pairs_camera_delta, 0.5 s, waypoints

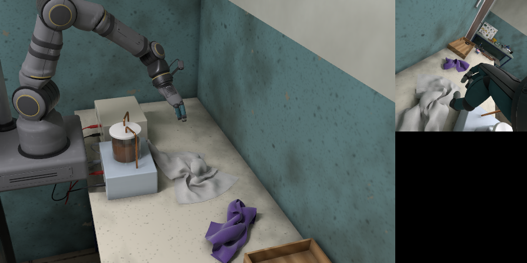R -49 -40 1318, 22 79 57, 34 49 -80, 15, tips 14 20 90, 14 59 91, 5 37 62. Base. Camera 836, 4 -87 -50

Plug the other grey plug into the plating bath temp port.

position x=+36 y=+120 z=+83 rotation rx=-4.7 ry=-2.2 rz=+16.9 grip=+1 thumb thumb_x=+0 thumb_y=-1 thumb_z=+0 index index_x=+0 index_y=+0 index_z=+0 middle middle_x=+0 middle_y=+0 middle_z=-1
